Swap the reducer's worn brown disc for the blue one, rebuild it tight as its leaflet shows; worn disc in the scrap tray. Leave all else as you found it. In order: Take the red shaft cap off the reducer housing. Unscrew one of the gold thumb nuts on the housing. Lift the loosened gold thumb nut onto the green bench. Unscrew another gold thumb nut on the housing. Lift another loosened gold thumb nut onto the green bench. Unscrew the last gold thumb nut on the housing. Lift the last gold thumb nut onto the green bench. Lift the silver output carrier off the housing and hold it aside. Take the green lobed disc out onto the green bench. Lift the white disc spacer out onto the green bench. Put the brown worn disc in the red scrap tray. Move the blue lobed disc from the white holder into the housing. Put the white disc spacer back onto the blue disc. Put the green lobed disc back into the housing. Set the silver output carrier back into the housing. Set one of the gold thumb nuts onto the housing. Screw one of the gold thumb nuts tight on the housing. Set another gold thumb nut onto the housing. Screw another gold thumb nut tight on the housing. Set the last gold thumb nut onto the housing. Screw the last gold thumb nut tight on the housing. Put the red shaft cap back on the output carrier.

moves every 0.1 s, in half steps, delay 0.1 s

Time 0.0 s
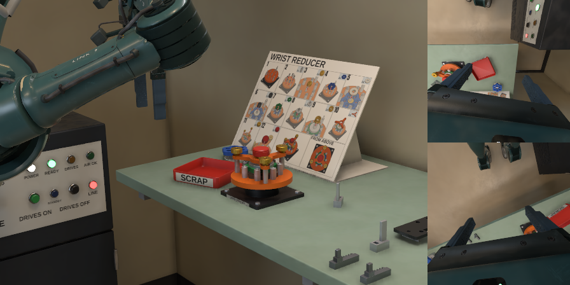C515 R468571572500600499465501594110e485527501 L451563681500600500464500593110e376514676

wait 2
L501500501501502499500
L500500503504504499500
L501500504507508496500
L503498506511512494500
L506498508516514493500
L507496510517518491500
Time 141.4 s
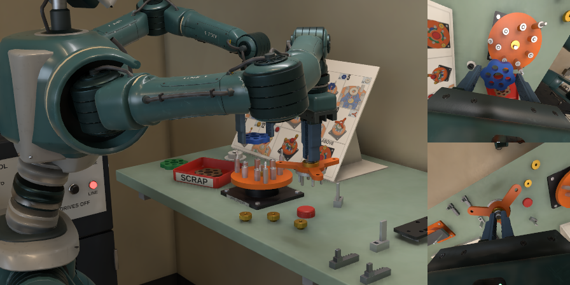C515 R542597575500600500464500593011e520549504 L522609653500600500418501443074e463537698

L511522435
L506530466
L501532490500500500500
L500530497
L500516500
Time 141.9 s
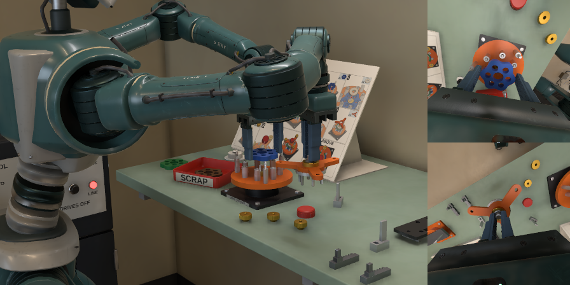C515 R542597575500600500464500593011e520549504 L524615638500600500418500443074e472540689

hold
hold
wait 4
L500502503501500499500
L500504503503500494500
L499506501503500494500
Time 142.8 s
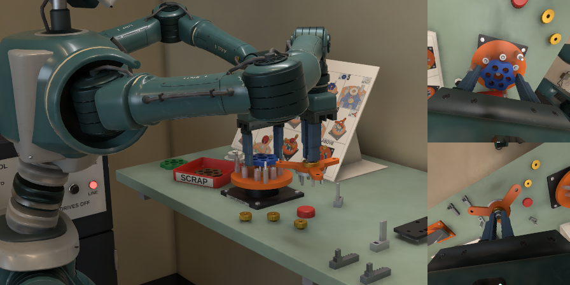C515 R542597575500600500464500593011e520549504 L524617639501600501418501443074e472541689

L500506500503500497500
L500506500
L500506500501500499500
L497504500
L496502499
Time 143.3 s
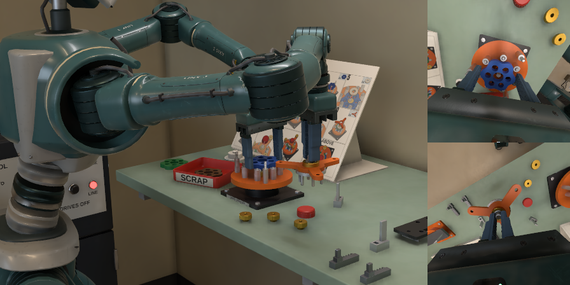C515 R542597575500600500464500593011e520549504 L524619639504600503418505443074e472541689

hold
L499504499
L500504500
hold
hold
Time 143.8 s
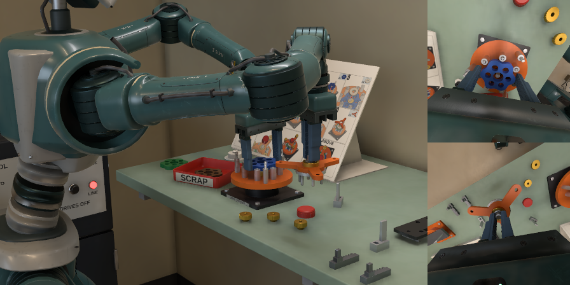C515 R542597575500600500464500593011e520549504 L524620639504600503418505443074e472541689

hold
L500504500
L500510500
L500514500
L500516500500500500500
L500510500
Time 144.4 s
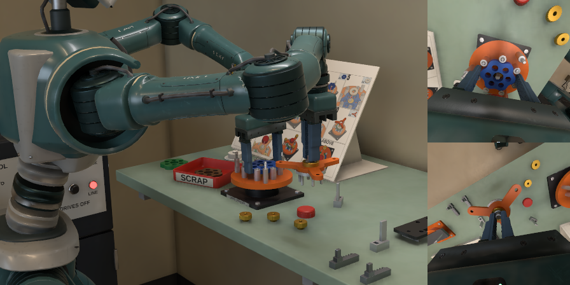C515 R542597575500600500464500593011e520549504 L524622639504600503418505443074e473542689

L499506499
L500504500
L501504501
L503504503
L503506503
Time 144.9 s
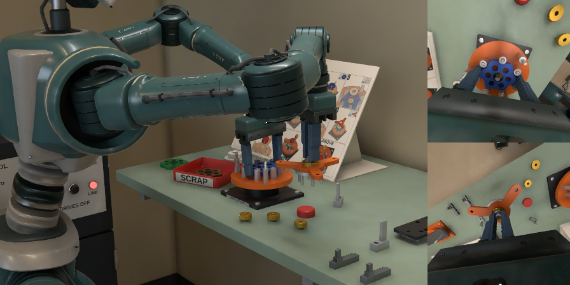C515 R542597575501600500464500593011e520549504 L524623639504600503418505443074e473543689

L503508503499500501500
L501512501497500503500
L499518501497500506500
L497518500497500506500
L499506499
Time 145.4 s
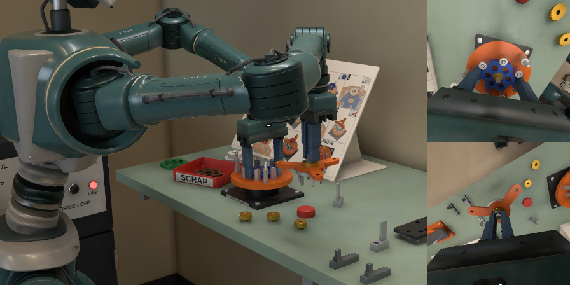C515 R542597575500600500464500593011e520549504 L524625639501600501418501443074e473545689

hold
hold
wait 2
L500502500500500500510
L500502500500500500506
hold
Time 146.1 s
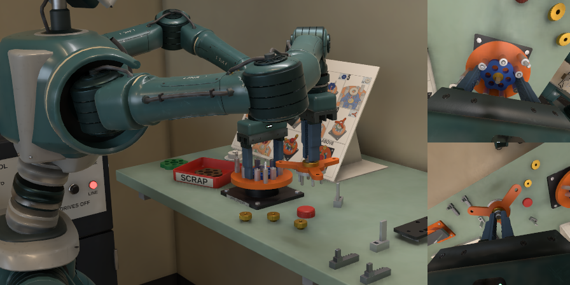C515 R542597575500600500464500593011e520549504 L524625639500600500418500443079e474546689

hold
L500488500
L499468499
L500448500
L500436500
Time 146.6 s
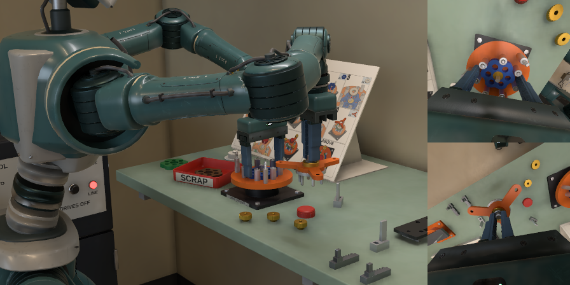C515 R542597575500600500464500593011e520549504 L524623638500600500418501443080e473544689

L503440520500506500500e484470510
L510454552500514500500e476476521
L517474585500520500500
L522490600501522501500
L523498605500524500466
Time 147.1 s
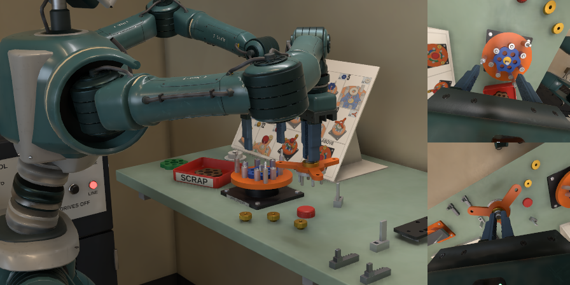C515 R542597575500600500464500593011e520549504 L526610648501600500413501450080e468538694

L524500606500524500500
L523514602500524500500
L520536593501524501500
L514564571501524501500
L510586541501524499500
